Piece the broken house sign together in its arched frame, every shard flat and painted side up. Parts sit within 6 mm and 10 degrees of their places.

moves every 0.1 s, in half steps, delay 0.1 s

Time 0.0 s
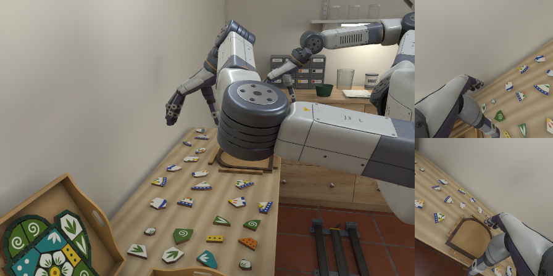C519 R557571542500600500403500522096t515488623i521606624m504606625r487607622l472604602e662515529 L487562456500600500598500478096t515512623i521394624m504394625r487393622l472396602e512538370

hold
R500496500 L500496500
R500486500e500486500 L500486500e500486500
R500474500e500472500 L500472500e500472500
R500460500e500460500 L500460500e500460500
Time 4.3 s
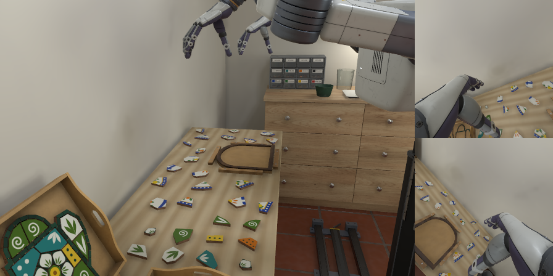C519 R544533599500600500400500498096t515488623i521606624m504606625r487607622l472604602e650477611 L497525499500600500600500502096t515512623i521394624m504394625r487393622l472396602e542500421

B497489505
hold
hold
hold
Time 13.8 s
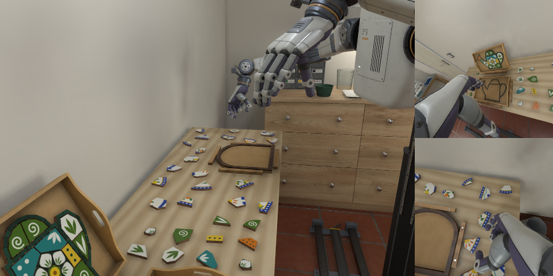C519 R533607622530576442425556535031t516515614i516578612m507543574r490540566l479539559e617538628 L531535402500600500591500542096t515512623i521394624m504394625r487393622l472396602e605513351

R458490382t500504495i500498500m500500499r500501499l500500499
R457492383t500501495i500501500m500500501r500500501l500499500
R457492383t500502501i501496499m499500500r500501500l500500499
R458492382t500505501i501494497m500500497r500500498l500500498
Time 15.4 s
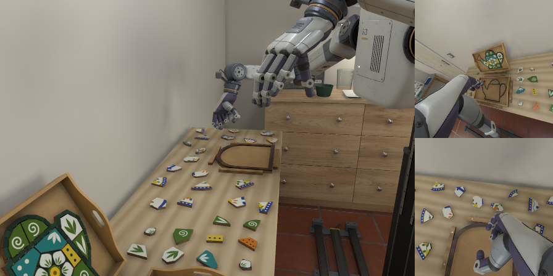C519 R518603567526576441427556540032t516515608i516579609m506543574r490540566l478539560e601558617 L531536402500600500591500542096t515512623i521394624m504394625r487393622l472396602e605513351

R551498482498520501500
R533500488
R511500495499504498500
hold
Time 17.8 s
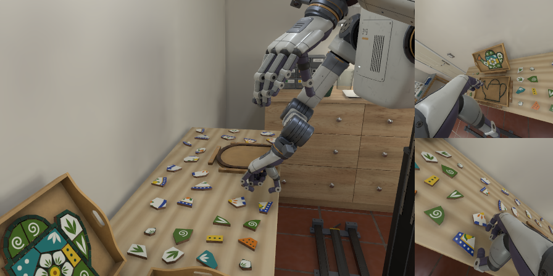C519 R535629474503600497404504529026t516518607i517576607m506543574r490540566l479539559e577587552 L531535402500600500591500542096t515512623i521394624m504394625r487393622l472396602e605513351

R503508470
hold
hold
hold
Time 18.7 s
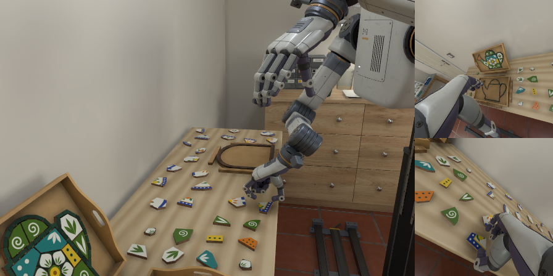C519 R535630469500600500403500526026t516518607i517576607m506543574r490540566l479539559e577587544 L531535402500600500591500542096t515512623i521394624m504394625r487393622l472396602e605513351

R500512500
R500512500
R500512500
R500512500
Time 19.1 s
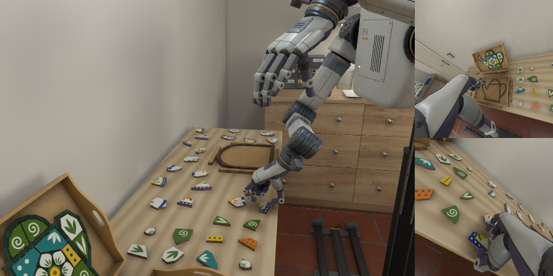C519 R535633469500600500403500526026t516518607i517576607m506543574r490540566l479539559e578588544 L531535402500600500591500542096t515512623i521394624m504394625r487393622l472396602e605513351

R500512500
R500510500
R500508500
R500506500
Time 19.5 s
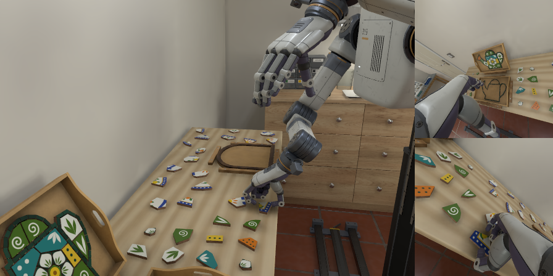C519 R535635469500600500403500526026t516518607i517576607m506543574r490540566l479539559e579588544 L531535402500600500591500542096t515512623i521394624m504394625r487393622l472396602e605513351

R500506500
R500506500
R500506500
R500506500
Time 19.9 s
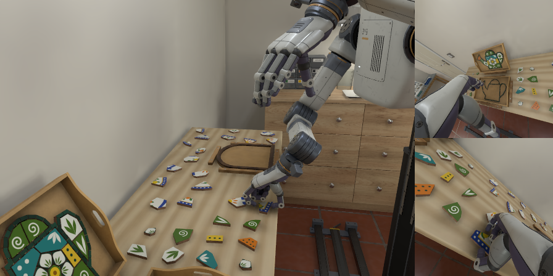C519 R535636469500600500403500526026t516518607i517576607m506543574r490540566l479539559e579589544 L531535402500600500591500542096t515512623i521394624m504394625r487393622l472396602e605513351

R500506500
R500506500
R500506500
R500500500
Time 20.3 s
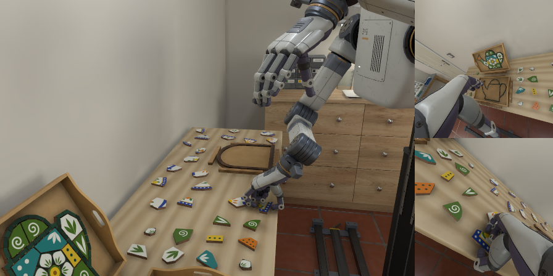C519 R535637469500600500403500526026t516518606i517576607m506543574r490540566l479539559e579589544 L531535402500600500591500542096t515512623i521394624m504394625r487393622l472396602e605513351

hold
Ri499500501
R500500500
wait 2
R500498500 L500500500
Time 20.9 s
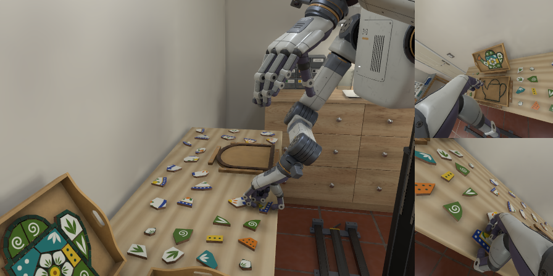C519 R535637469500600500403500526026t516518607i516576608m506543574r490540566l479539559e579589544 L531535402500600500591500542096t515512623i521394624m504394625r487393622l472396602e605513351

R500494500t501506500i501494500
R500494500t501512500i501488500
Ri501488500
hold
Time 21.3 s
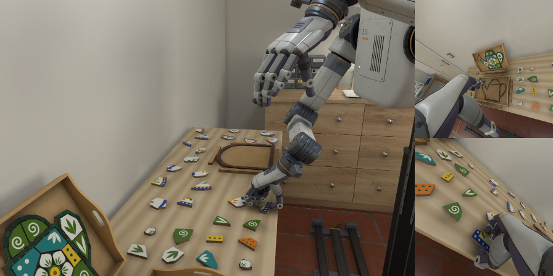C519 R535636469500600500403500526018t517524607i517569608m506543574r490540566l479539559e579589544 L531535402500600500591500542096t515512623i521394624m504394625r487393622l472396602e605513351

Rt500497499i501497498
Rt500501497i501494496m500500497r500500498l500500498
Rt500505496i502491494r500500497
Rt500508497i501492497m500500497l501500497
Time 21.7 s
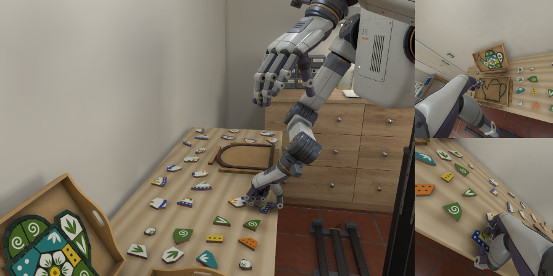C519 R535636469500600500403500526019t517522607i517567607m506544573r490540565l479539559e579589544 L531535402500600500591500542096t515512623i521394624m504394625r487393622l472396602e605513351

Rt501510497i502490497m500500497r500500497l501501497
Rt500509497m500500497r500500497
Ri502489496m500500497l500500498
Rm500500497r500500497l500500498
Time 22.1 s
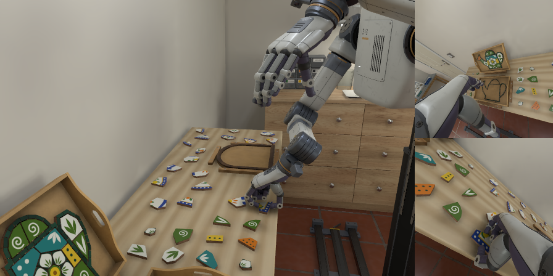C519 R535636469500600500403500526018t517523607i518568608m506544569r490540561l479540555e579589544 L531535402500600500591500542096t515512623i521394624m504394625r487393622l472396602e605513351

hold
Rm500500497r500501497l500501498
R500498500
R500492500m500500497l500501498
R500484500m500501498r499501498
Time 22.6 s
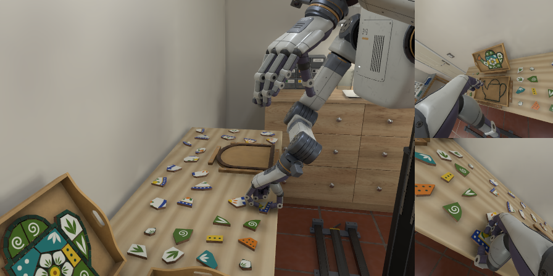C519 R535636469500600500403500526018t517523607i517568608m506544565r491541558l479540553e579589544 L531535402500600500591500542096t515512623i521394624m504394625r487393622l472396602e605513351

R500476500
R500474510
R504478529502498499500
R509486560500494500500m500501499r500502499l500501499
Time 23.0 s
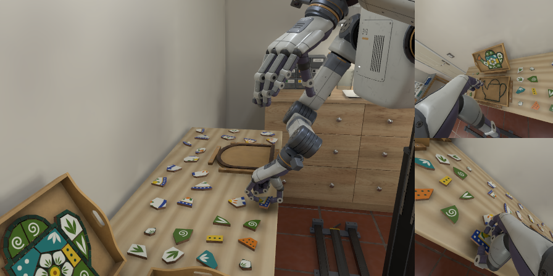C519 R535631470500600500403500525018t517523607i517568608m506545563r490542556l478541551e578588545 L531535401500600500591500542096t515512623i521394624m504394625r487393622l472396602e605513351

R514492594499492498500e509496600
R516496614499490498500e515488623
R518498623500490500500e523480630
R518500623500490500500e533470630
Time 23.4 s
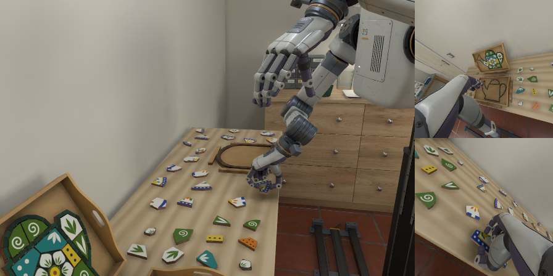C519 R538630490501600499402501519019t517523607i517568608m506546562r490543555l478542550e580587563 L531535402500600500591500542096t515512623i521394624m504394625r487393622l472396602e605513351

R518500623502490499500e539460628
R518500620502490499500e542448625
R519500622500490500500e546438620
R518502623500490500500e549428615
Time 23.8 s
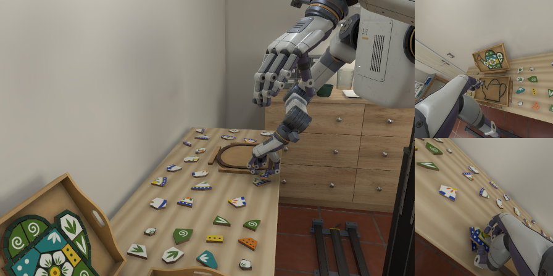C519 R542630515501600500401501512019t517523607i517568608m506546562r490543555l478542550e588579590 L531535402500600500591500542096t515512623i521394624m504394625r487393622l472396602e605512351

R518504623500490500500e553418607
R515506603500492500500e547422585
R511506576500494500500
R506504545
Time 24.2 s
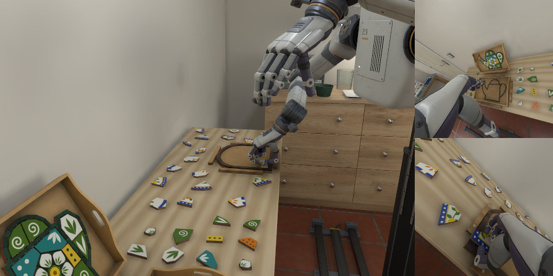C519 R546630538500600500400500506019t517523607i517568608m506546562r490543555l478542550e598564612 L531535402500600500591500542096t515512623i521394624m504394625r487393622l472396602e605513351

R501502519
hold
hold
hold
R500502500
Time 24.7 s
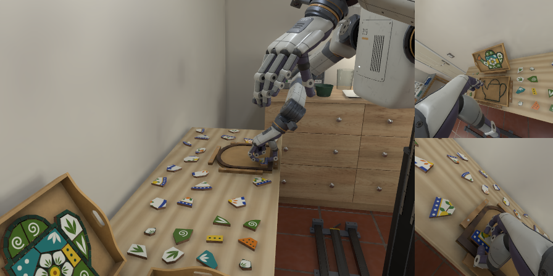C519 R546631542501600500400501505019t517523607i517568608m506546562r490543555l478542550e601559616 L531535402500600500591500542096t515512623i521394624m504394625r487393622l472396602e605513351

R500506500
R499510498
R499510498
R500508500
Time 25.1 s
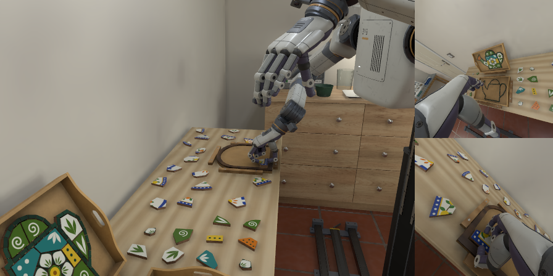C519 R546632542501600500400501505019t517523607i517568608m506546562r490543555l478542550e601559615 L531535402500600500591500542096t515512623i521394624m504394625r487393622l472396602e605513351

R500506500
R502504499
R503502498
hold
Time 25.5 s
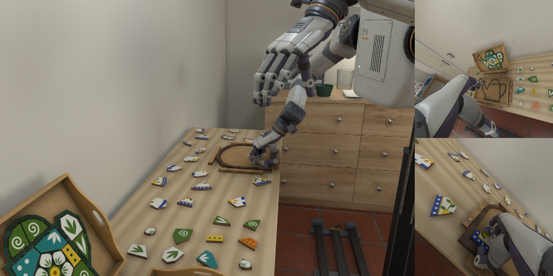C519 R546633542501600500400501505019t517523607i517568608m506546562r490543555l478542550e601560615 L531535402500600500591500542096t515512623i521394624m504394625r487393622l472396602e605513351

hold
hold
Rt500505498i500494498
Rt500500501i500499500
Rt500498500i500502500
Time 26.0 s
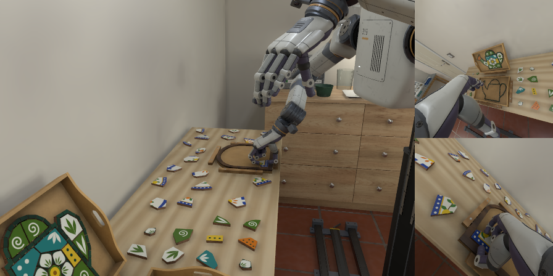C519 R546633542501600500400501505019t517523607i517568609m506546562r490543555l478542550e601560615 L531535402500600500591500542096t515512623i521394624m504394625r487393622l472396602e605513351

Rt499496500i500503500
hold
Rt500500499i500503500m500499503r500498502l500499502
R500496500t500501500
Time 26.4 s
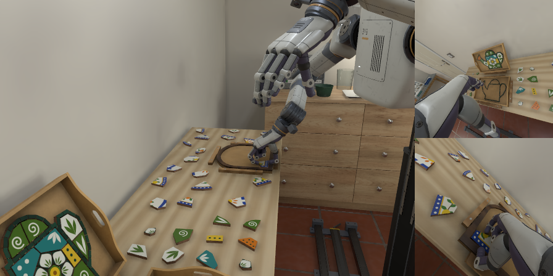C519 R546633542501600500400501505024t516520607i517571609m506545562r490543555l478542550e601560615 L531535402500600500591500542096t515512623i521394624m504394625r487393622l472396602e605513351

R500486500m500499504r500498503l501498502
R490482503500498500500t500501499i500497499m500499510r500499509l501498508
R471486508500494500500t500504498i500494498m500499507r500499507l501498506
R440490516500490500500t500502499i500498499m500500507r500500506l500499506
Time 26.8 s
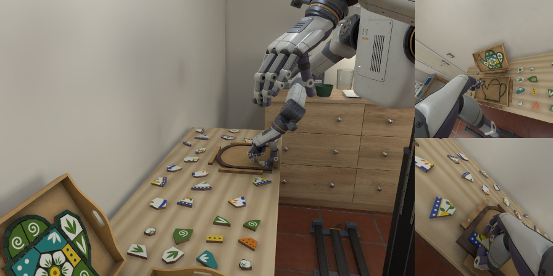C519 R545631542501600500400501504021t517521607i517571608m506543570r490540562l479539556e601559615 L531535402500600500591500542096t515512623i521394624m504394625r487393622l472396602e605513351

R408494527500486500500t500506499i500496498m500500501r500500501l500500501
R385496532500482500500t500500501i500499500m500500501r500500501l500500501
R377498535500480500500t500503499i500496499m500500499r500500499l501501499e453478493
R379498534500480500500t501500500i500501501m500500501r500500501l501500501
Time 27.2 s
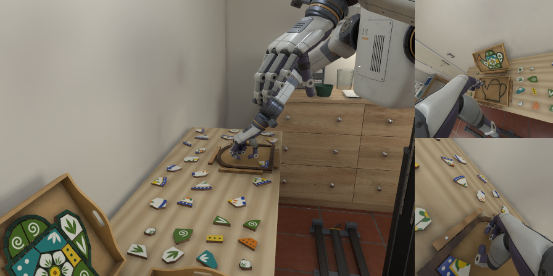C519 R526630548501600500400501493015t517525606i517567607m506543573r490540565l478539559e596556616 L531535402500600500591500542096t515512623i521394624m504394625r487393622l472396602e605513351

R377498535500480500500
R378498537498480501500l500500501
R377498535498480501500t500500501
R378498537501480502500
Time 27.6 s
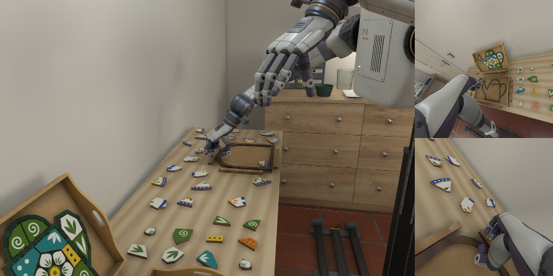C519 R500630555501600500402501479015t518526606i517568607m506543574r490540566l479539560e584553612 L531535402500600500591500542096t515512623i521394624m504394625r487393622l472396602e605512351

R378496537501480502500
R382496534501480502500
R384496535500482500500
R399496531500484500500
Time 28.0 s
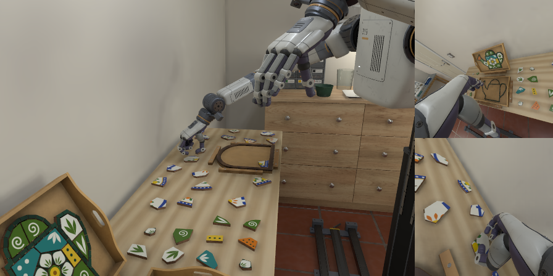C519 R475629562501600500406501465015t517526607i517568607m506543574r490540566l479539560e570551602 L531535402500600500591500542096t515512623i521394624m504394625r487393622l472396602e605512351

R422496525501488502500
R452500515501492502500
R479502508
hold
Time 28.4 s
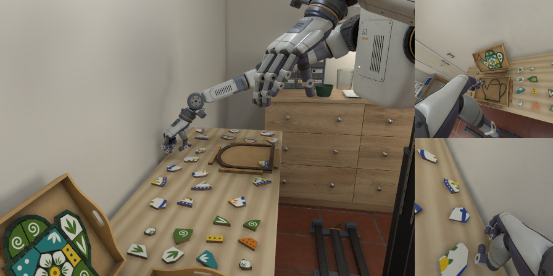C519 R461628566501600500409501458015t517526607i517568607m506543574r490540566l479539560e558552587 L531535402500600500591500542096t515512623i521394624m504394625r487393622l472396602e605512351

hold
hold
hold
hold
R498500501 B500498500
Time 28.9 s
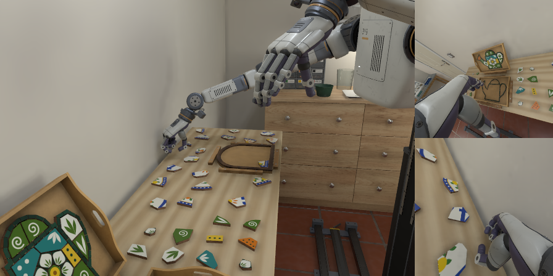C519 R461628566501600500409501458015t517526607i517568607m506543574r490540566l479539560e558552586 L531535402500600500591500542096t515512623i521394624m504394625r487393622l472396602e605512351

B497489500
B493475500
B490461499
B487451499
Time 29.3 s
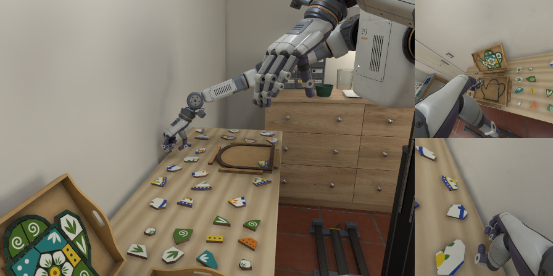C519 R462628572501600501409501458015t517526607i517568607m506543574r490540566l479539560e560552595 L533536407500600501591500542096t515512623i521394624m504394625r487393622l472396602e608513361

B485445499
B485444500
R500500497500498500500 B486448500
B489457500
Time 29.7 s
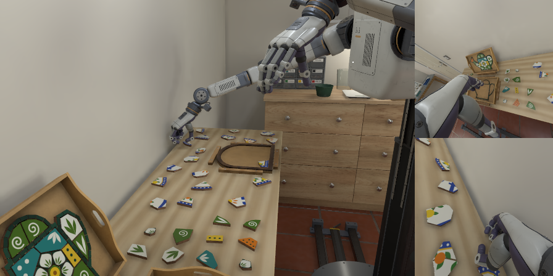C519 R467629596501600500409501458015t517526607i517568607m506543574r490540566l479539560e564552614 L538535431500600500591500542096t515512623i521394624m504394625r487393622l472396602e612512380

B492469499
B495482500
hold
hold
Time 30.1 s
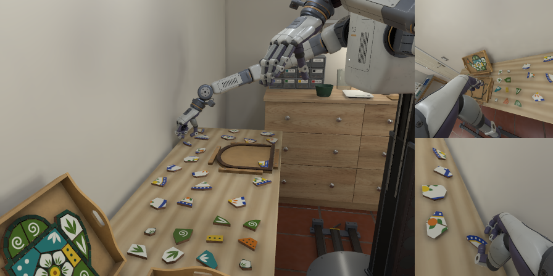C519 R471629611501600500409500458015t517526607i517568607m506543574r490540566l479539560e568553629 L541535446500600499591500542096t515512623i521394624m504394625r487393622l472396602e615512395

hold
hold
R501500504
hold
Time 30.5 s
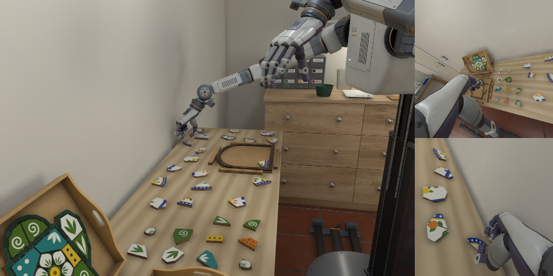C519 R470628609501600500409501458015t517526607i517568607m506543574r490540566l479539560e568553628 L541536444500600500591500542096t515512623i521394624m504394625r487393622l472396602e615512394

hold
hold
R499516496
R499532498
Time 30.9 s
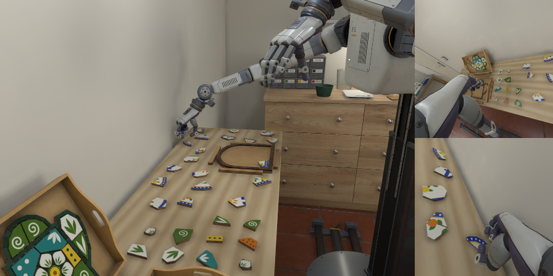C519 R471628610501600500409501458015t517526607i517568607m506543574r490540566l479539560e568553629 L541535445500600500591500542096t515512623i521394624m504394625r487393622l472396602e615512394

R500536500
R498526501
R499520498
R500512500
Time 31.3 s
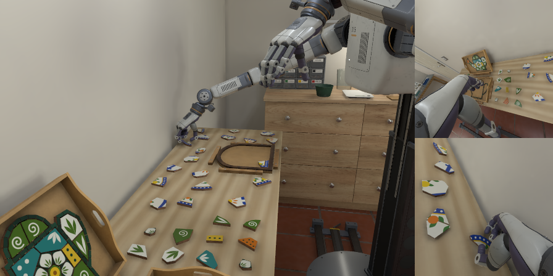C519 R470634610501600500409501458015t517526607i517568607m506543574r490540566l479539560e566555624 L541535445500600500591500542096t515512623i521394624m504394625r487393622l472396602e615512394

R502506499
hold
Rt500499500
Rt500504500i500495500
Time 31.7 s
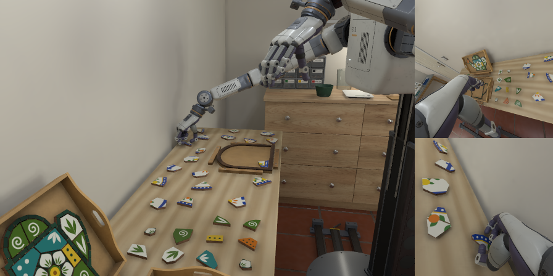C519 R471636609501600500409501458014t517526606i517568607m506543574r490540566l479539560e566556622 L541535445500600500591500542096t515512623i521394624m504394625r487393622l472396602e615512394

hold
hold
Rt501502501i501495500
Rt501502501i501495500
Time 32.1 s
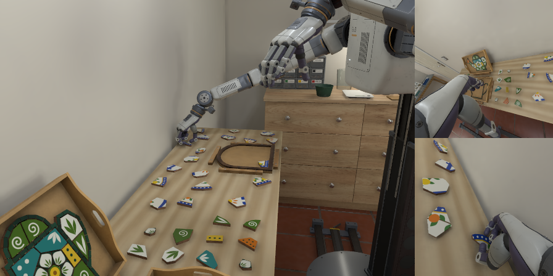C519 R471636609501600500409501458008t517530605i518563608m506543574r490540566l479539560e566556622 L541535445500600500591500542096t515512623i521394624m504394625r487393622l472396602e615512394

Ri500500501
Rt500503501i499501500
Rt500503500
Rt500503500
Rt500503500i500500499
Rt500502501
Rt500502501
hold
